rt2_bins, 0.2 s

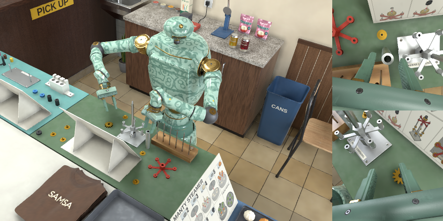R 483 -183 119, 34 60 -72, 87 -49 0, 44. L 519 112 147, 24 -9 -97, -34 -94 0, 45. Base. Camera 1607 845 1356, -67 -39 -63, -54 84 6

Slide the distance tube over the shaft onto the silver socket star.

0 127 126 128 128 128 128 153 128 128 128 128 128 128 151 128 128 128
